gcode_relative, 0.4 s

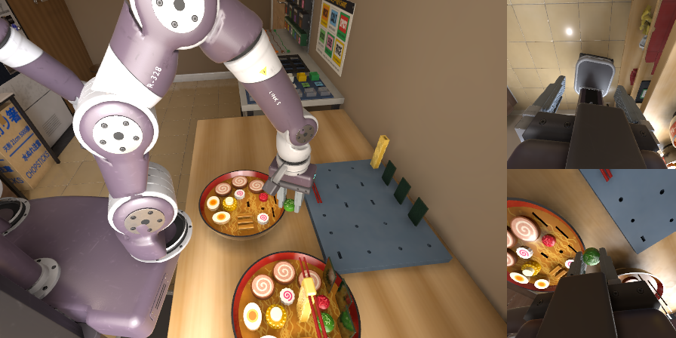R 197 -456 121, 0 -2 -100, -32 -95 2, 30. L 341 78 104, 0 0 -100, 0 -100 0, 94. Base. Camera -208 -423 594, 74 10 -67, 10 -99 -3

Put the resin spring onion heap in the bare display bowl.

T1 G91 G1 X17.5 Y61.7 Z-8.5 A0.0 B0.0 C0.0 S0.1
T2 G91 G1 X-0.1 Y0.4 Z0.0
